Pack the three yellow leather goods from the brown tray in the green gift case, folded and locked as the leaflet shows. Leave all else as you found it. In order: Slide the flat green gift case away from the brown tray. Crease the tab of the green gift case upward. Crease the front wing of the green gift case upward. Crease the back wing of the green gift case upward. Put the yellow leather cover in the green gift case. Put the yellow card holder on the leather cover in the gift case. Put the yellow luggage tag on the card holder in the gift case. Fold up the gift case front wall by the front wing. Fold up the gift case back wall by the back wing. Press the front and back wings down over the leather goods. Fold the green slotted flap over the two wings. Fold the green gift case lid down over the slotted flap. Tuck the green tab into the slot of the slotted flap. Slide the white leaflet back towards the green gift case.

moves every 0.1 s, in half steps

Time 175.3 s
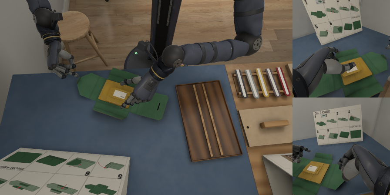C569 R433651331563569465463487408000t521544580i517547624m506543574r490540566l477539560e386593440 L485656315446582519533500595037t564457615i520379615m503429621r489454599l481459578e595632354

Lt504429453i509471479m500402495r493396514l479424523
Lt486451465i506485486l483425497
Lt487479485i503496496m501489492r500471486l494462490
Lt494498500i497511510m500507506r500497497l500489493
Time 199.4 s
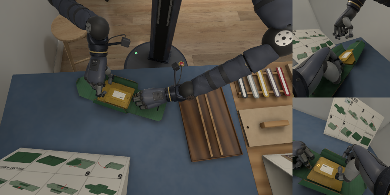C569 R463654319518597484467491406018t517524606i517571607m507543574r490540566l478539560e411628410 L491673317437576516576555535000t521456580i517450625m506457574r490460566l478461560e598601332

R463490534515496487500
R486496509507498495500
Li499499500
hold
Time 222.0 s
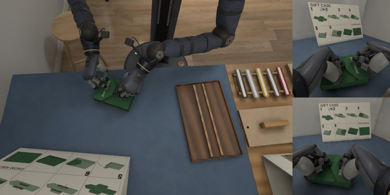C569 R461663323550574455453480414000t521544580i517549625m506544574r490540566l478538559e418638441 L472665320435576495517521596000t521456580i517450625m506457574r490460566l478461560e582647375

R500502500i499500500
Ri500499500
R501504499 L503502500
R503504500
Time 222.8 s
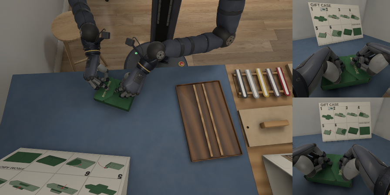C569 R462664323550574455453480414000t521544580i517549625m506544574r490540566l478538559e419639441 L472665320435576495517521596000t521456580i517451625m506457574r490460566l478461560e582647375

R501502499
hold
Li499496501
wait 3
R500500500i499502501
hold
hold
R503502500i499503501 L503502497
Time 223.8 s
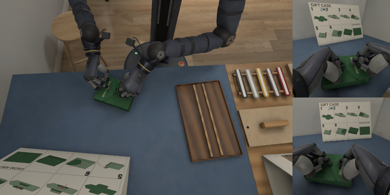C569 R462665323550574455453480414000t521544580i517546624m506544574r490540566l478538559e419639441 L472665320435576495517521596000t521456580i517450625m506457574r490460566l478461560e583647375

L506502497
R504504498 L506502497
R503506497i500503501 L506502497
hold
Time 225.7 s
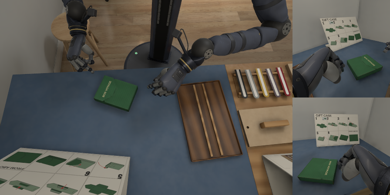C569 R447649336544574450450474418000t521544580i517547624m506544574r490540566l478538559e408627455 L507648317436577502535528589000t521456580i517452624m506457574r490460566l478461560e623624366

R490496508499502501500e495492509 L514494499500502500500
Ri500501500 L499500499
R500502497
Ri500502501
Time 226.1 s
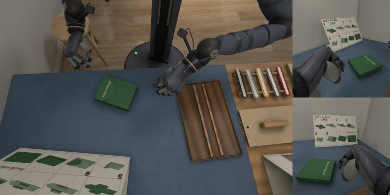C569 R446649336543574449449473418000t521544580i518546624m506544574r490540566l478538559e408626456 L509647317436577502536528589000t521456580i517452624m506457574r490460566l478461560e625622366

hold
R501500501
R501500501
hold
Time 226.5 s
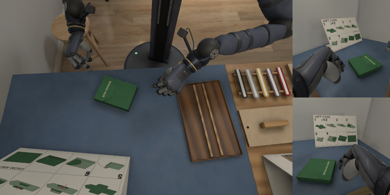C569 R446649337543574449449473418000t521544580i518548625m506544574r490540566l478538559e408626456 L509647317436577502536528589000t521456580i517452624m506457574r490460566l478461560e625622366

hold
Li500499500
Lt500500508i499491503
Lt498509529i497472504
Lt496533542i498455502
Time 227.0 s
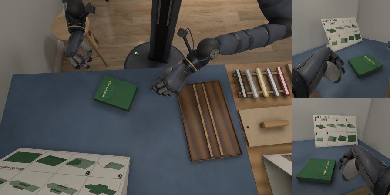C569 R446649337543574449449473418000t521544580i518548625m506544574r490540566l478538559e408626456 L509648317436577502536528589000t520458599i515435628m506457574r490460566l478461560e625622366

Lt495551534i499453497l501500500
Lt496546515i500468495
Lt498528500
Lt499512498
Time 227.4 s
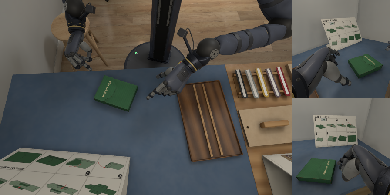C569 R446649337543574449449473418000t521544580i518548625m506544574r490540566l478538559e408626456 L509647317436577502536528589068t515509624i515395624m506457574r490460566l479461560e625622366

hold
hold
hold
L502498450515488508500t500486502i500514502
L501496401530474514500t500482502i500518502
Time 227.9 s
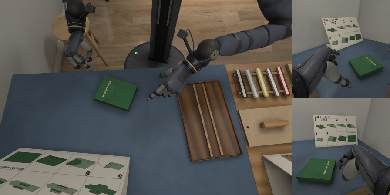C569 R446648337543574449449473418000t521544580i518548625m506544574r490540566l478538559e408626456 L509647313434575503532525591068t515510623i515398624m506457574r490460566l479461560e624622364

L500494384536470517500t500484501
L500494384536470517500t500489500i500510500
L502492385536468517500t500495500e455494454
L502492388536468517500t501480498i502521498m500500497r500499498l500499498
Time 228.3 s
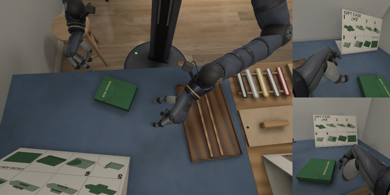C569 R446649337543574449449473418000t521544580i518548625m506544574r490540566l478538559e408626456 L509646287424564506508500600041t515492625i515416626m506457574r490460566l479461560e614622354

L497498394535470515500t500496500i500502500m500500499r500499500l500499500
L490504399530472514500t501481497i502517497m500500498r500500498l500499499
L482510407529474513500t499508500i499491500m500500502r500500501l501500501
L474516419526476510500
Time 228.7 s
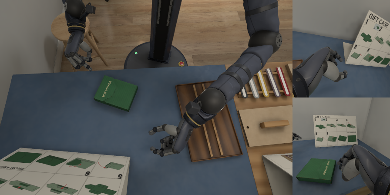C569 R446649337543574449449473418000t521544580i518548625m506544574r490540566l478538559e408626456 L506646265415553505489474596020t515478623i516429624m506457573r490460565l478460559e600621345

L467522429522478509500i499488501r500500501
L465524435519480509500
L463526437519482509500
L465526441517484508500
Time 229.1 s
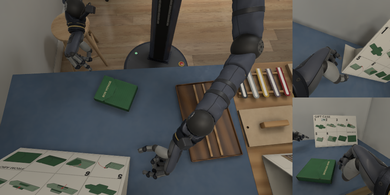C569 R446649337543574449449473418000t521544580i518548625m506544574r490540566l478538559e408626456 L499651250411546500478457588037t514489624i515417625m506457574r490460566l479461560e582619338

L479516464510490504500
L494506489
L503502500500498497500
hold
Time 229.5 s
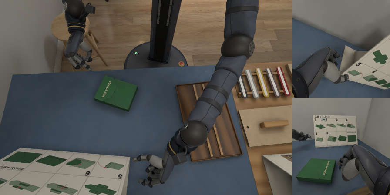C569 R446649337543574449449473418000t521544580i518548625m506544574r490540566l478538559e408626456 L496653245410545499475453585038t514490624i515417625m506457574r490460566l479461560e574616336

hold
L477502498t501495500i500505500
L459502498t501494500
L453502498i500505500
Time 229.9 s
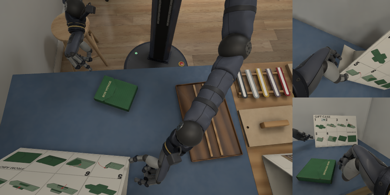C569 R446649337543574449449473418000t521544580i518548625m506544574r490540566l478538559e408626456 L491653245411545499475453585033t515486624i515421625m506457574r490460566l479461560e570615335

L456502498t500496500i500505500
L463502499t500497500
L475500501t500497500
L487500502t500496500i500505499m500500499
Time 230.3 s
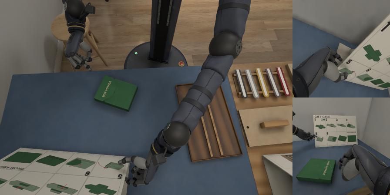C569 R446649337543574449449473418000t521544580i518548625m506544574r490540566l478538559e408626456 L483653244411545499475453585026t515482624i515425625m506457574r490460566l479461560e563613335

Lt501483497i502517496m500500497r500500498l500500498
L500500500t500496500i500504500m500500499r500501500l500501500
Lt499503501i499495501m500500501r500500501l500500501
Lt499503502i498496502r500500501l500500501
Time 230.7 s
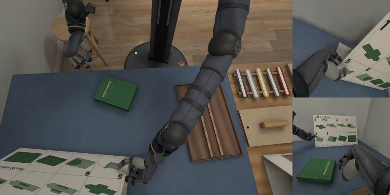C569 R446649337543574449449473418000t521544580i518548625m506544574r490540566l478538559e408626456 L483653244411545498475453585016t515475624i516432625m506457573r490460566l479461559e562613335

Lt499498501i499502501
Lt500495500i500504500
Lt500494500i500505500
Lt500494500i500506500
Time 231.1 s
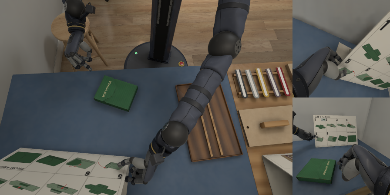C569 R446649337543574449449473418000t521544580i518548625m506544574r490540566l478538559e408626456 L483653244411545498475453585013t515473624i515433625m506457574r490460566l479461560e562613335

Li500505500
Lt500496500i500506500
Lt500495500i501506500
Lt500495500i501506500
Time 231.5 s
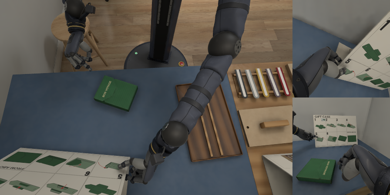C569 R446649337543574449449473418000t521544580i518548625m506544574r490540566l478538559e408626456 L483653244411545498475453585004t515467625i515440626m506457574r490460566l479461560e562613335

Lt500495500i501506500
Lt500495500i500506500
Lt500495500i500506500
Lt500495500
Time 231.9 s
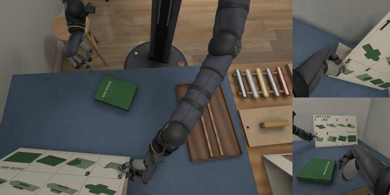C569 R446649337543574449449473418000t521544580i518548625m506544574r490540566l478538559e408626456 L483653244411545498475453585000t515462625i516445627m506457574r490460566l479461560e562613335

Lt500496499i501507498
Lt501489496i502511496m500500498r500500498l500500498
Lt502483493i503515494m500500497r500500497l501500497
Lm500500497r500500497
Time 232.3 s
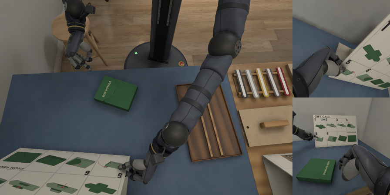C569 R446649337543574449449473418000t521544580i518548625m506544574r490540566l478538559e408626456 L483653244411545499475453585000t515464625i517449625m506457572r490460564l479461558e562613335

Li502512495m500500497r500500497l501499497
Lm500500497r500500497
hold
L500498497m500500497r500500497l500500498
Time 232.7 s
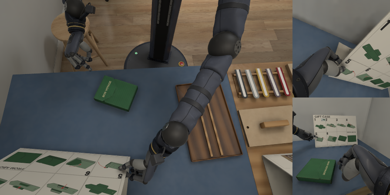C569 R446649337543574449449473418000t521544580i518548625m506544574r490540566l478538559e408626456 L483654244411545499475453585000t515461624i517448626m506456569r490460561l479460555e562613335

hold
L500498500t503485494m500500497r500499497l500500498
hold
Lm500500497l500499498
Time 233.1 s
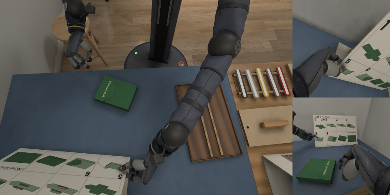C569 R446649337543574449449473418000t521544580i518548625m506544574r490540566l478538559e408626456 L483653244411545499475453585000t515461624i517448626m506456566r490459558l479460553e562612335

L499498507500498500500m500499498r499499498
L499498518500494500500e526514505
L498500526500492500500e533520508
L498498528500492500500m500499499r500498499l500499499e530522511
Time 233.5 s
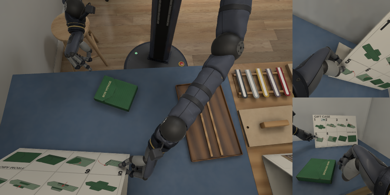C569 R446649337543574449449473418000t521544580i518548625m506544574r490540566l478538559e408626456 L482653247411545495472453584000t515461624i517448626m506456564r490458556l478459551e566615336

L497498530500494500500e523522513
L497498530500494500500e520520513
L498500528499492501500
L498498528499492501500
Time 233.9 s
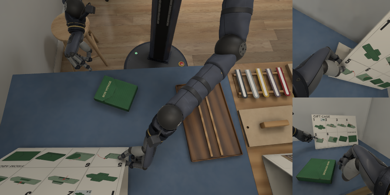C569 R446649337543574449449473418000t521544580i518548625m506544574r490540566l478538559e408626456 L482653254411545490467453582000t515461624i517448626m506455563r490457556l478458551e571620339

L496498529500494500500
L497498527500494500500
L498500523500494500500t504485495
hold
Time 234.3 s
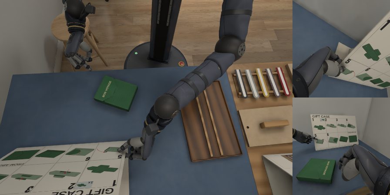C569 R446649337543574449449473418000t521544580i518548625m506544574r490540566l478538559e408626456 L481653259412545486463453580000t515461624i517448626m506455563r490457556l478458551e573624342

hold
hold
L500498500
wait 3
L500498503
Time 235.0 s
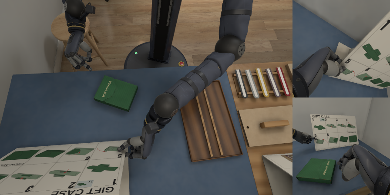C569 R446649337543574449449473418000t521544580i518548625m506544574r490540566l478538559e408626456 L481653260412545486463453580000t515461624i517448626m506455563r490457556l478458551e573624342

hold
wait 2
Lt502492498i500507498
Lt500499500i500501500
Lt500502500i500499500
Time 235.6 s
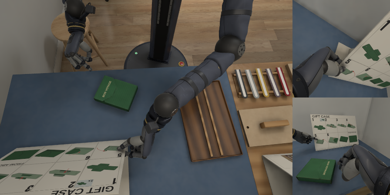C569 R446649337543574449449473418000t521544580i518548625m506544574r490540566l478538559e408626456 L481653260412545486463453580000t515462625i517446626m506455563r490457556l478458551e573624342

Lt501502500i501498500
Lt501503499i500497499
Lt501506499i499487500m500501503r500501502l500501501
Lt500515499i498477498m500501506r500504504l501502505
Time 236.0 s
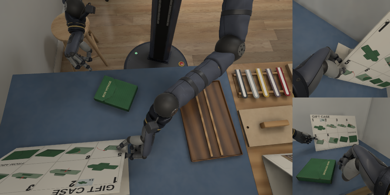C569 R446649337543574449449473418000t521544580i518548625m506544574r490540566l478538559e408626456 L481653260412545486463453580005t515467624i517440626m506455564r490457557l478459551e573624342

Lt500522500i499476499m500501507r500501505l500502504
Lt500519500i499481499m500500503r500501503l501502504
Lm500500505r500499505l500501504
L500500500m500500505l501500504
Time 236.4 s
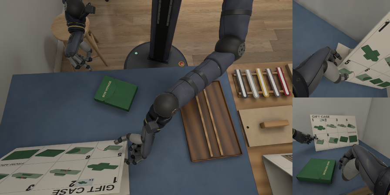C569 R446649337543574449449473418000t521544580i518548625m506544574r490540566l478538559e408626456 L481653260412545486463453580036t515488624i515417625m506456571r490459562l478461557e573624342

Li500499500
Lm500500502r500500502
Ll500500501
Lr500501501
Lr500501501
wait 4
L511500502
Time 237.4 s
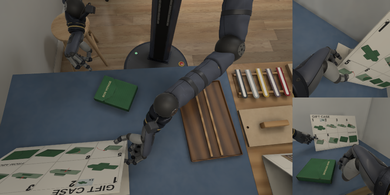C569 R446649337543574449449473418000t521544580i518548625m506544574r490540566l478538559e408626456 L481653260412545486463453580038t515489624i515417625m506456574r490460566l479461559e573624342

L531498504
L546498506
L551498509e551502506
R495492509496500502500 L550492519493504496500
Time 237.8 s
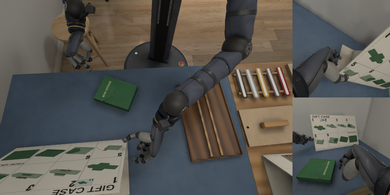C569 R446649337543574449449473418000t521544580i518548625m506544574r490540566l478538559e408626456 L490652261412545485463453580038t515489624i515417625m506456574r490460566l479461559e582625344

R487478523489500506500 L548488533483510492500
R485468535485498508500 L545482546474516487500
R483466536483498509500 L539476555470518483500
R482468535483498509500 L534476558465520482500
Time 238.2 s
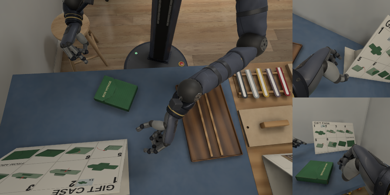C569 R443642343540571442452462421000t521544580i518548625m506544574r490540566l478538559e408622466 L500649271415551486468472590038t515489624i515417625m506456574r490460566l479461559e597627349

R483468533483500509500 L531480555465520482500e565494527
R486476525486500506500 L532480554465520482500
R494490513 L535480554465520482500
L535482554465520482500
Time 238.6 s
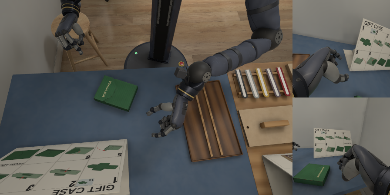C569 R440637348537567436454453425000t521544580i518548625m506544574r490540566l478538559e411619475 L508644283421559483480502598038t515489624i515417625m506456574r490460566l479461559e611625355

L533480552465520482500
L533480552465520482500
L535480554465522482500
L535482554465522482500e558468531
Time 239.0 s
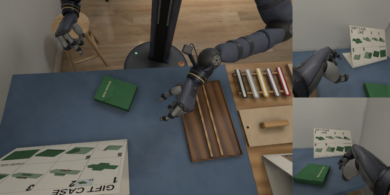C569 R440637348537567436454453425000t521544580i518548625m506544574r490540566l478538559e411619475 L516640294427565478498530595038t515489624i515417625m506456574r490460566l479461559e623622363

L535482554467520483500e555466531
L526486540474516487500
L511494518
hold
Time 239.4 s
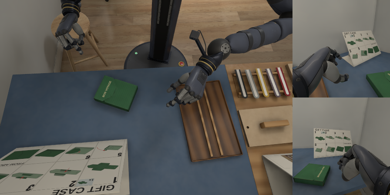C569 R440637348537567436454453425000t521544580i518548625m506544574r490540566l478538559e411619475 L521637303431567474512547588038t515489624i515417625m506456574r490460566l479461559e632616368

R499500499 L499500499500500500500
hold
hold
hold
L501502499
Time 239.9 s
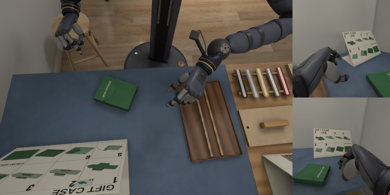C569 R440637348537567436454453425000t521544580i518548625m506544574r490540566l478538559e411619475 L521637303431567474512547587038t515489624i515417625m506456574r490460566l479461559e632616368

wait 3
Lt500501501i500499501m500500501
Lt499506501i501493501m499500511r500501505l501501501
Lt500513501i503486501m499491532r499499525l502503513
Lt500519499i505484500m498462546r496474550l499491538
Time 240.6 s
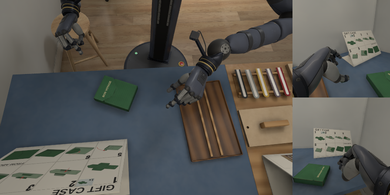C569 R440637348537567436454453425000t521544580i518548625m506544574r490540566l478538559e411619475 L521638302431567474512547588047t515495625i516409626m505456588r490462574l480462563e632616368

Lt500517498i505485498m499440538r496447550l493459547
Li502492498m499447518r498436529l491435529
Li501496499m500474502l494446506
Lm500490499r501482498l499472494
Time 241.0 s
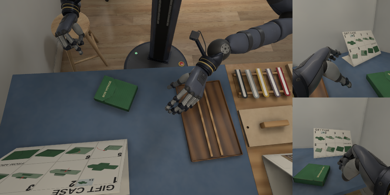C569 R440637348537567436454453425000t521544580i518548625m506544574r490540566l478538559e411619475 L521638302431567474512547588096t515512623i521397625m504397625r487399623l472405607e632616368

Lm500497500r501494498l500490495
Rt500500502i499503501m500500501
Rt499499516i498517504m500501510r500499505l500500501 Ll500497498
Rt497482538i500538504m499513534r499502526l501497514 Lr500499500
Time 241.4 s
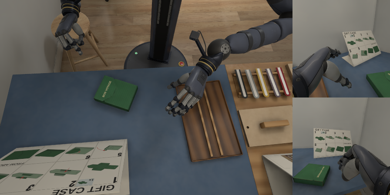C569 R440637348537567436454453425000t521544584i517552626m506543577r490540567l478538559e411619475 L521638302431567474512547588096t515512623i521394624m504394625r488394621l472397603e632616368

Rt495454541i501548500m498543547r498528551l499510539
Rt496449526i503536497m498557538r498557549l495543547
Rm499550517r499558528l493566528
Rt499482498i503511497m500523503r499541505l496554505
